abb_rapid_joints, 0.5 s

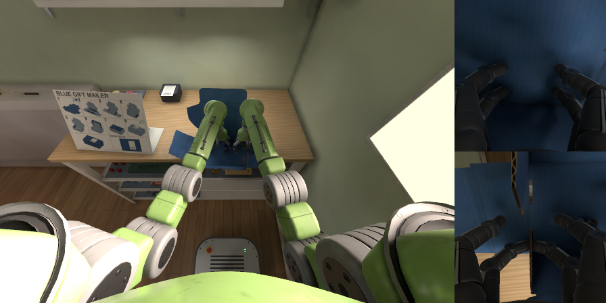R joints -12 4 75 24 47 -129 -28, 560 -95 903, 0 0 -100, 5 100 0, 64, tips 18 -40 146, 18 40 146, -18 7 139, -18 -7 139. L joints -17 16 54 32 45 -128 -27, 584 46 877, 1 0 -100, -2 100 0, 62, tips 18 40 147, 18 -38 146, -18 -39 146, -18 40 146. Torso joints 697. Base. Head 0 55. Camera 104 -2 1533, 57 0 -82, 0 -100 0
T_ROB_R: MoveAbsJ [-12.3,4.1,75.1,24.2,46.5,-129.5,-28.1], vmax, fine, tool0;
T_ROB_R: g_MoveTo 63.6;
T_ROB_R: Set_thumb [18.2,-39.8,146.3];
T_ROB_R: Set_index [18.4,39.9,146.4];
T_ROB_R: Set_middle [-18.4,6.9,139.2];
T_ROB_R: Set_ring [-18.4,-7.0,139.2];
T_ROB_L: MoveAbsJ [-16.7,16.4,53.7,32.4,45.4,-127.7,-26.7], vmax, fine, tool0;
T_ROB_L: g_MoveTo 61.6;
T_ROB_L: Set_thumb [18.4,39.7,146.7];
T_ROB_L: Set_index [18.4,-37.9,145.7];
T_ROB_L: Set_middle [-18.4,-39.3,145.9];
T_ROB_L: Set_ring [-18.4,39.7,146.1];
Set_torso [696.7];
Set_base [0.0,0.0,0.0];
Set_head [0.0,55.1];

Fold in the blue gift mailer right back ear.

T_ROB_R: MoveAbsJ [-12.5,2.4,75.4,25.0,46.3,-128.9,-28.3], vmax, fine, tool0;
T_ROB_R: g_MoveTo 63.8;
T_ROB_R: Set_thumb [18.2,-39.6,146.3];
T_ROB_R: Set_index [18.4,39.5,146.4];
T_ROB_R: Set_middle [-18.4,-4.4,132.7];
T_ROB_R: Set_ring [-18.4,4.4,132.7];
T_ROB_L: MoveAbsJ [-16.5,16.0,53.2,32.6,45.1,-127.2,-27.2], vmax, fine, tool0;
T_ROB_L: g_MoveTo 58.5;
T_ROB_L: Set_thumb [17.9,39.4,146.9];
T_ROB_L: Set_index [18.4,-34.7,147.0];
T_ROB_L: Set_middle [-18.4,-40.3,146.9];
T_ROB_L: Set_ring [-18.4,43.5,147.2];
